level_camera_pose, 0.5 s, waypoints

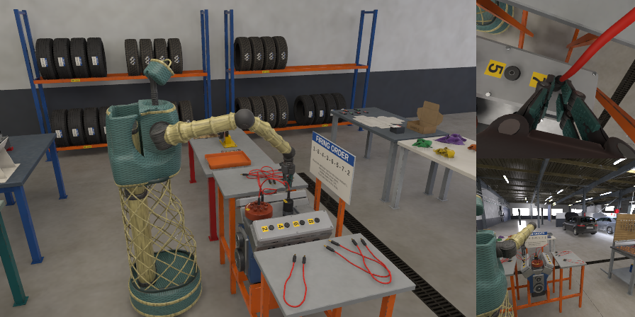R 330 1038 2141, 1 100 -2, 96 0 26, 15. Base. Camera 1128, 0 37 93, 100 1 0
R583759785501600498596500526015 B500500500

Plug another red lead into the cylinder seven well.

R583761785501600498596500527000
